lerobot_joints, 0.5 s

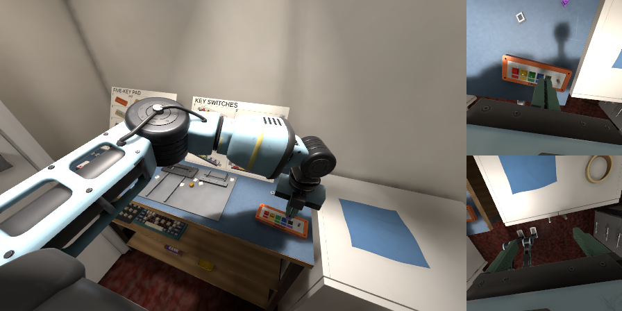R joints -4 114 41 115 -68 89 -141, 414 -378 200, 0 0 -100, 0 -100 0, 110. L joints 127 1 -107 78 104 -76 67, 504 -49 59, 0 1 -100, -11 -99 -1, 3. Torso joints 410. Base. Camera 194 27 471, 76 25 -60, 32 -95 0
{"right_j1.pos": -3.6, "right_j2.pos": 113.8, "right_j3.pos": 40.9, "right_j4.pos": 115.1, "right_j5.pos": -67.9, "right_j6.pos": 89.0, "right_j7.pos": -141.1, "right_grip.pos": 100, "left_j1.pos": 126.9, "left_j2.pos": 1.0, "left_j3.pos": -107.3, "left_j4.pos": 78.1, "left_j5.pos": 104.2, "left_j6.pos": -76.2, "left_j7.pos": 67.4, "left_grip.pos": 3, "t1.pos": 410.2, "forward.pos": 0.0, "left.pos": 0.0, "turn_left.pos": 0.0}

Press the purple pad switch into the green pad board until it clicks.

{"right_j1.pos": -3.6, "right_j2.pos": 113.7, "right_j3.pos": 40.9, "right_j4.pos": 115.1, "right_j5.pos": -67.9, "right_j6.pos": 88.9, "right_j7.pos": -141.1, "right_grip.pos": 100, "left_j1.pos": 126.1, "left_j2.pos": -1.0, "left_j3.pos": -107.1, "left_j4.pos": 75.9, "left_j5.pos": 103.8, "left_j6.pos": -76.3, "left_j7.pos": 67.0, "left_grip.pos": 4, "t1.pos": 410.3, "forward.pos": -0.1, "left.pos": 0.1, "turn_left.pos": 0.0}
